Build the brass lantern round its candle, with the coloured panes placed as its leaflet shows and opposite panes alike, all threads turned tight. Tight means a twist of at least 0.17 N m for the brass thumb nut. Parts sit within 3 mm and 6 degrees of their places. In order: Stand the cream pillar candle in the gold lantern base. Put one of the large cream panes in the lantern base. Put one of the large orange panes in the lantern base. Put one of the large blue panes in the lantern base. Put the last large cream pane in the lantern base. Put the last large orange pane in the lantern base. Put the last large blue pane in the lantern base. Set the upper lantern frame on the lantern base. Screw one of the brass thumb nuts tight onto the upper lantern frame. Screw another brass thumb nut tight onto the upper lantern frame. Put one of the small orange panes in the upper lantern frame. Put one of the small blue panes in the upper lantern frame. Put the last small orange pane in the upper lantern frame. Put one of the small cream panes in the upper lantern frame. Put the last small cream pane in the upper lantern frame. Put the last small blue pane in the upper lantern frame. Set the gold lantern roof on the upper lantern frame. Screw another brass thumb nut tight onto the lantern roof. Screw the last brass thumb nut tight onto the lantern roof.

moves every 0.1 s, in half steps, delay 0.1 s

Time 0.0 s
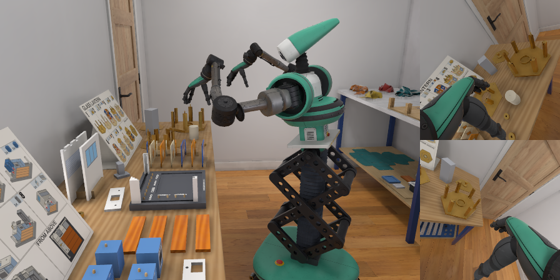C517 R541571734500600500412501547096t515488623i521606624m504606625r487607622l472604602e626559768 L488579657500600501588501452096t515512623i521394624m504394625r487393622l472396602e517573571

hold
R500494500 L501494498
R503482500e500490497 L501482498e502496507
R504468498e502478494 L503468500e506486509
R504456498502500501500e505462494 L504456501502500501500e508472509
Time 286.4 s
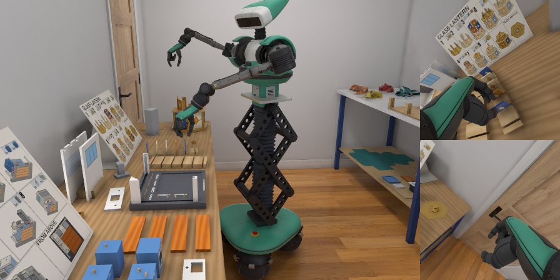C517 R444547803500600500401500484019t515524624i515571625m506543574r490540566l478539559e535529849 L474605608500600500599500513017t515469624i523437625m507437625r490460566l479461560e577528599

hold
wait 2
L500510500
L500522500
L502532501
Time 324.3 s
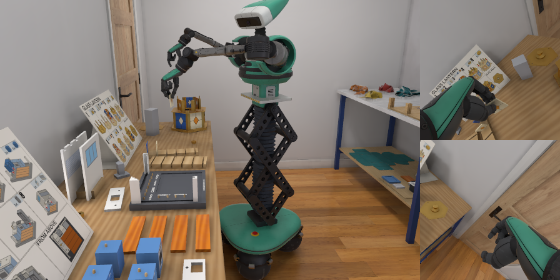C517 R444547803500600500401500484019t515524624i515571625m506543574r490540566l478539559e536528849 L454569656496600498599503487000t515461624i524448626m506447626r491462559l478458551e554516607

L504474618502516501500
L503472617500516503500
L504472618500518503500
L504472618499518502500e447478551
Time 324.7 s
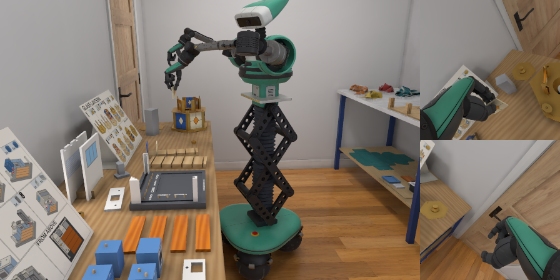C517 R444547803500600500401500484019t515524624i515571625m506543574r490540566l478539559e536528849 L455563681495600499597505475000t515461624i524448626m506447626r491462559l478458551e544512614

L503474617500516503500e448476556
L503480620500516503500e450480560
L503486620500518503500e449488565
L503494620500518503500e450494570
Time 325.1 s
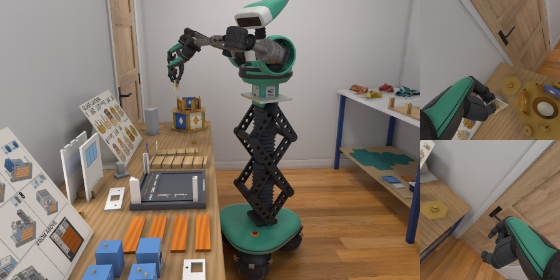C517 R444547803500600500401500484019t515524624i515571625m506543574r490540566l478539559e536528849 L456558708493600499592506462000t515461624i524448626m506447626r491462559l478458551e532507626

L502502614500516503500e455498571
L503526592500514503500e463510560
L504544565502510504500e472518544
L503550532
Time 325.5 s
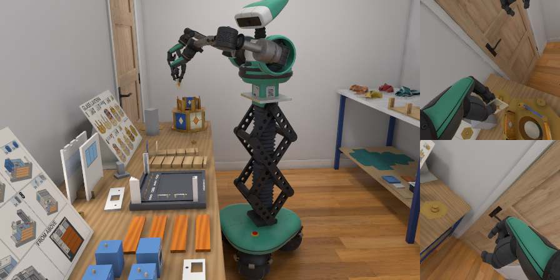C517 R444547803500600500401500484019t515524624i515571625m506543574r490540566l478539559e536528849 L457562730492600500587507452000t515461624i524448626m506447626r491462559l478458551e523507641

L503542510502502501500
L502524501
hold
hold
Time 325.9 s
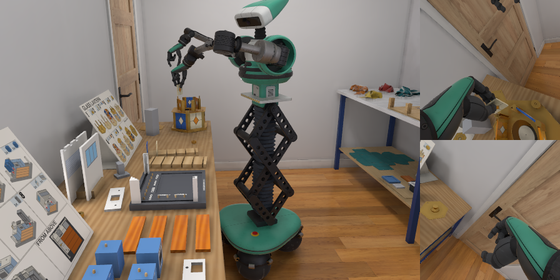C517 R444547803500600500401500484019t515524624i515571625m506543574r490540566l478539559e536528849 L457569733491600500587508451000t515461624i524448626m506447626r491462559l478458551e520511644

hold
hold
L500500497
hold
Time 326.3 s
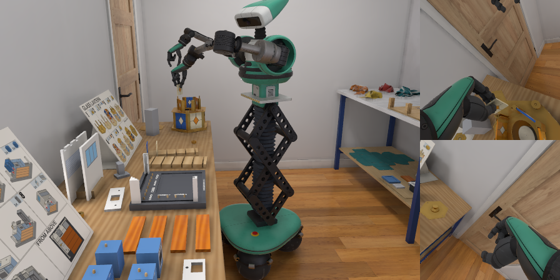C517 R444547803500600500401500484019t515524624i515571625m506543574r490540566l478539559e536528849 L457569733491600500587508451000t515461624i524448626m506447626r491462559l478458551e520511644

hold
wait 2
L503502500
L506506499
L506508499
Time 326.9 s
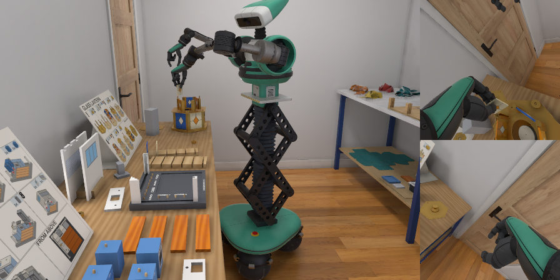C517 R444547803500600500401500484019t515524624i515571625m506543574r490540566l478539559e536528849 L458569733491600500587508451000t515461624i524448626m506447626r491462559l478458551e520511644

L506508499
L506508499
L506508499502500501500
L503508500
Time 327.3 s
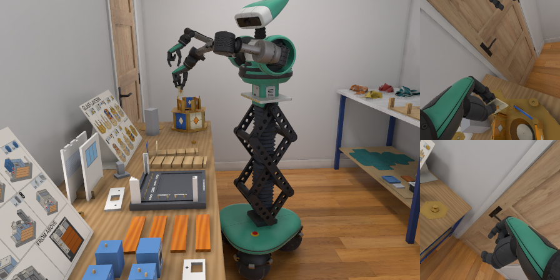C517 R444547803500600500401500484019t515524624i515571625m506543574r490540566l478539559e536528849 L459571733491600501587508451000t515461624i524448626m506447626r491462559l478458551e520512643

L501508498
L500510500
L500510500
L500510500
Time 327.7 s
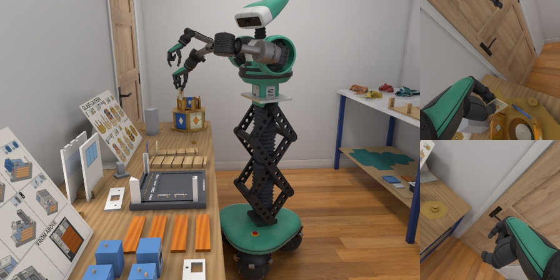C517 R444547803500600500401500484019t515524624i515571625m506543574r490540566l478539559e536528849 L459574733491600501587509451000t515461624i524448626m506447626r491462559l478458551e520513643

L500510500
L500510500
L501508498
hold
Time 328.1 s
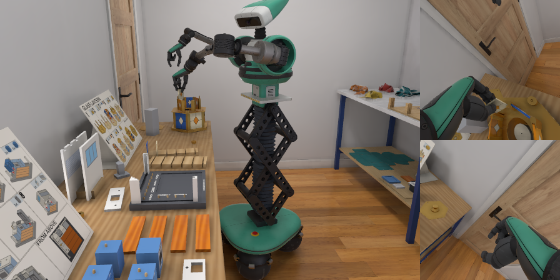C517 R444547803500600500401500484019t515524624i515571625m506543574r490540566l478539559e536528849 L459576733491600501587509451000t515461624i524448626m506447626r491462559l478458551e520514643

L500502500
hold
hold
L500514500
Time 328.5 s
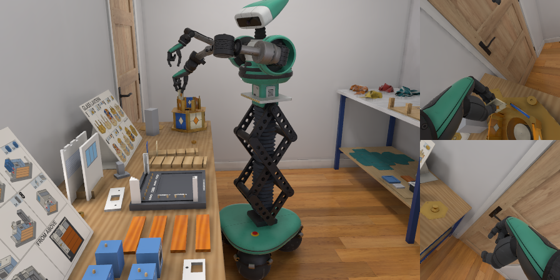C517 R444547803500600500401500484019t515524624i515571625m506543574r490540566l478539559e536528849 L459576733491600501587509451000t515461624i524448626m506447626r491462559l478458551e520515643

L501532498e496508505
L503544500
L500546500
L500540500
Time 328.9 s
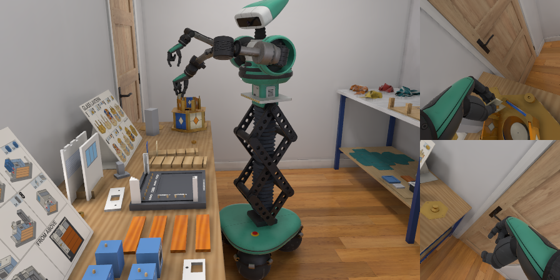C517 R444547803500600500401500484019t515524624i515571625m506543574r490540566l478539559e536528849 L459584733491600501587509451000t515461624i525448626m506447626r491462559l478458551e519517644

L503528500
L503514500
hold
hold
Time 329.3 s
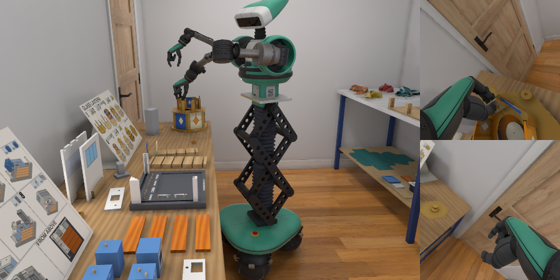C517 R444547803500600500401500484019t515524624i515571625m506543574r490540566l478539559e536528849 L459589733491600501587509451000t515461624i525448626m506447626r491462559l478458551e518521644

L501498498
Lt502485494i498508497m499508496
Lt500495499i499503499m500503499
Lt500501500i500499500m500499500
Lt500501500i500499500m500499500
Lt500502500i500498500m500498500
Lt500502500i500498500m500498500
Lt500505500i500493500m500494499r500500501l500501501
Lt500507500i499491499m500492499r500500502
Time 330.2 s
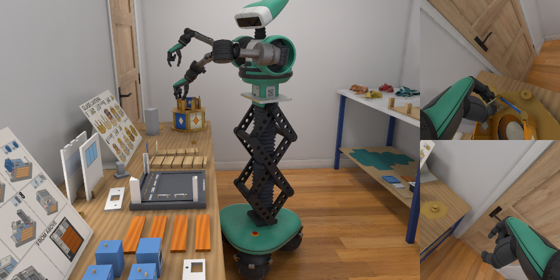C517 R444547803500600500401500484019t515524624i515571625m506543574r490540566l478539559e536528849 L459589733491600501587509451005t515464625i525444626m506444626r491462559l478458551e518521644

Lt500505500i499493499m500494499r500499505l500502505
Li499497499r500499504l500501504
Ll501502504
Lr500499501l501501504
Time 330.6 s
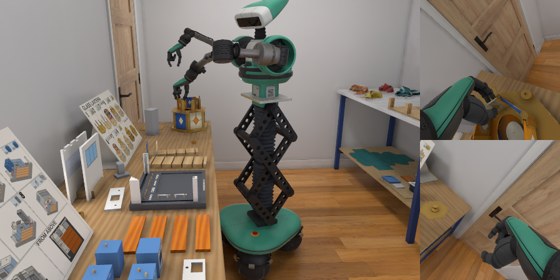C517 R444547803500600500401500484019t515524624i515571625m506543574r490540566l478539559e536528849 L459589733491600501587509451018t515469624i524437625m506437625r491462563l478460555e518521644

Lr500499501l501500504
hold
Lr500499501
L500496500r499499501
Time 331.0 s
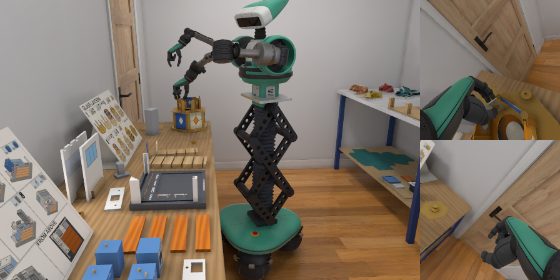C517 R444547803500600500401500484019t515524624i515571625m506543574r490540566l478539559e536528849 L459589733491600501587509451018t515470625i524437625m506437625r491461565l479461559e518521644

L500480500
L500462500r500500501
L500448500r500500501
L500438497e508464496
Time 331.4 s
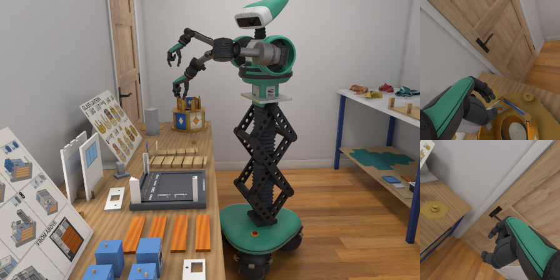C517 R444547803500600500401500484019t515524624i515571625m506543574r490540566l478539559e536528849 L459583733491600501587509451018t515470625i524437625m506437625r490460566l479461560e519519644

L497422480498498499500e515456486
L494414461498494499500e523458472
L492442424501488498500e533472452
L487480390501484496500
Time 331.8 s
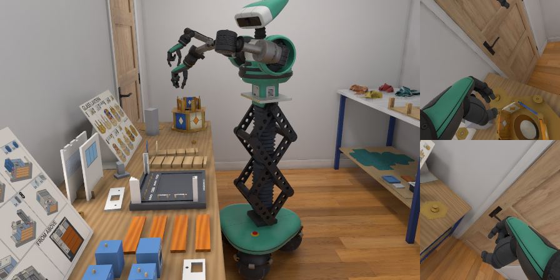C517 R444547803500600500401500484019t515524624i515571625m506543574r490540566l478539559e536528849 L458567727491600500588509454018t515470625i524437625m506437625r490460566l479461560e522510640

L485506374501484496500
L485516374500482497500
L485522376500482497500e550510440
L485524376500482497500e549508447
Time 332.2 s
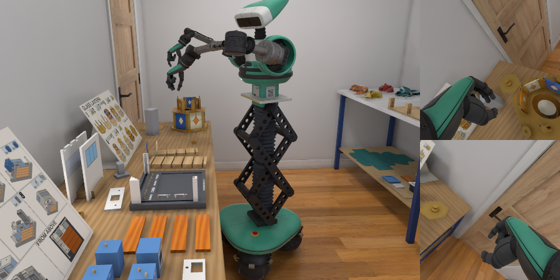C517 R444547802500600500401500484019t515524624i515571625m506543574r490540566l478539559e536528849 L455568700493600500594507466018t515470625i524437625m506437625r490460566l479461560e532511625

L485524376500482497500
L485524376500482497500
L485526376500482497500
L485524376500482497500e536514472
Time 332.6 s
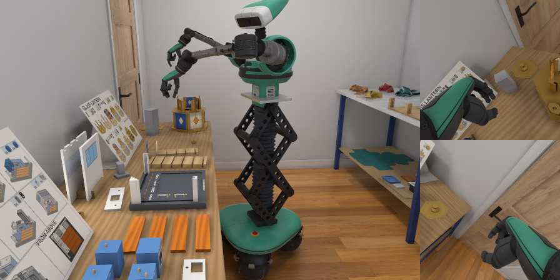C517 R444547803500600500401500484019t515524624i515571625m506543574r490540566l478539559e536528849 L451574673495600499598505479018t515470625i524437625m506437625r490460566l479461560e542515615

L485526376500482497500e532512477
L484524378500482497500e526514482
L487526378500482497500e522520484
L485524376501482498500e518518489
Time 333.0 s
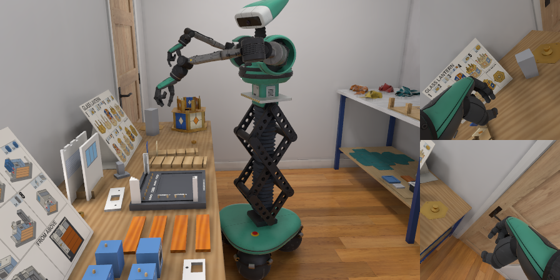C517 R444547803500600500401500484019t515524624i515571625m506543574r490540566l478539559e536528849 L447579646497600499600503492018t515470625i524437625m506437625r490460566l479461560e549518609

L483524375501482498500e510514493
L484526378500482497500
L486536382500482497500
L486550392500484500500
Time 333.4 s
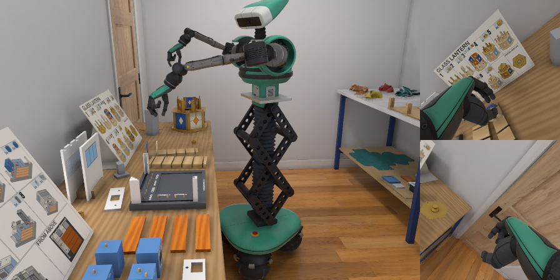C517 R444547803500600500401500484019t515524624i515571625m506543574r490540566l478539559e536528849 L444585619500600500600500505018t515470625i524437625m506437625r490460566l479461560e551522607

L490570423500490500500
L495582456500494500500
L498572483e483528510
L500550497e490514507
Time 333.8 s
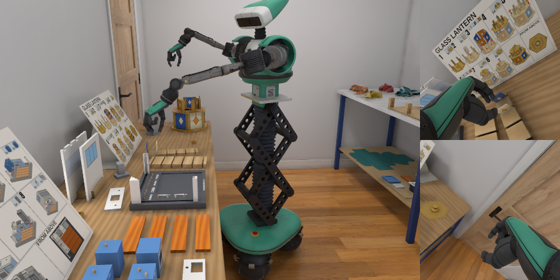C517 R444547803500600500401500484019t515524624i515571625m506543574r490540566l478539559e536528849 L442601604501600501599499513018t515470625i524437625m506437625r490460566l479461560e548530609

L499524502
hold
hold
hold
hold
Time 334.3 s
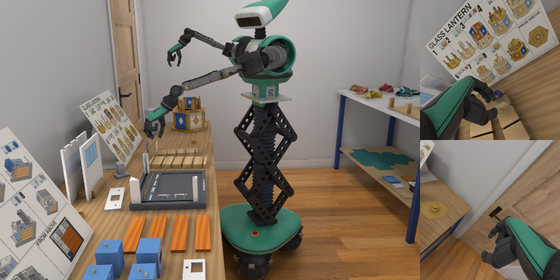C517 R444547803500600500401500484019t515524624i515571625m506543574r490540566l478539559e536528849 L442606604500600500599500513018t515470625i524437625m506437625r490460566l479461560e547532610

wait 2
L502510501
L502522501
L500532500
L501534498
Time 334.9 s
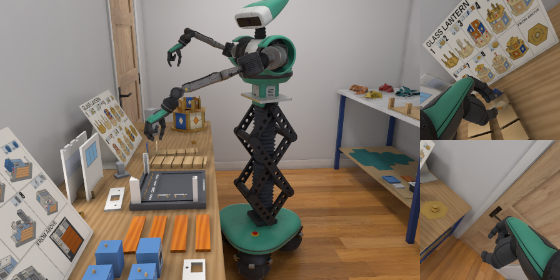C517 R444547803500600500401500484019t515524624i515571625m506543574r490540566l478539559e536528849 L442609604500600500599500512018t515470625i524437625m506437625r490460566l479461560e547533610

L502532501
L503528500
L500514500
L500504500
